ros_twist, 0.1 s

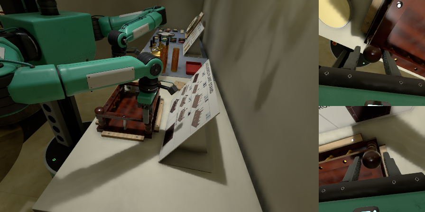R 638 -160 109, 0 0 -100, 16 -99 0, 50. L 373 60 110, 0 0 -100, 53 -85 0, 50. Base. Camera 844 -609 514, -28 76 -58, 93 37 5

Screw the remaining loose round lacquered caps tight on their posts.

right_twist: {linear: {x: -0.004, y: 0.001, z: -0.001}, angular: {x: -0.01, y: -0.02, z: 2.09}}
right_gripper: {position: 0.050}
left_twist: {linear: {x: -0.010, y: -0.003, z: -0.008}, angular: {x: 0.01, y: 0.00, z: 2.10}}
left_gripper: {position: 0.050}
cmd_vel: {linear: {x: 0.000, y: 0.000}, angular: {z: 0.00}}
